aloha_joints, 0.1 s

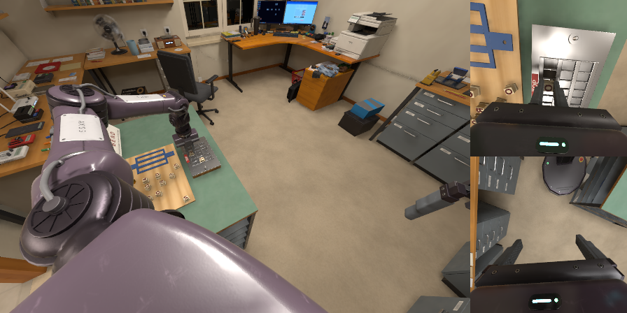R joints -16 139 43 121 -75 47 154, 387 -217 380, 0 0 -100, 0 100 0, 110. L joints 97 75 -123 76 -64 8 -25, 429 548 53, 0 0 -100, 89 -46 0, 18. Torso joints 835. Base. Head 35 50. Camera 118 46 661, 52 37 -77, 57 -82 0
[1.695, 1.306, -2.154, 1.326, -1.122, 0.139, -0.433, 0.16, -0.286, 2.425, 0.756, 2.114, -1.301, 0.827, 2.691, 1.00, 0.835, 0.000, 0.000, 0.000, 0.612, 0.873]

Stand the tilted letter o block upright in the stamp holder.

[1.689, 1.302, -2.155, 1.320, -1.116, 0.142, -0.433, 0.09, -0.286, 2.425, 0.756, 2.114, -1.301, 0.827, 2.692, 1.00, 0.835, 0.000, 0.000, 0.000, 0.610, 0.873]
